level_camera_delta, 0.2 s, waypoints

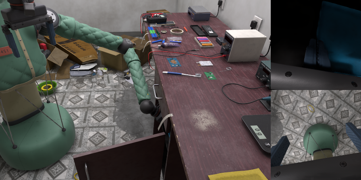R -317 275 614, 0 100 0, -67 0 -75, 110. L 238 963 983, 80 59 3, 4 -1 -100, 2. Camera 1298, 0 59 81, 100 0 0

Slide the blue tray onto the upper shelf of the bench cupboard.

R500500500500500500500 L520501501500500500498
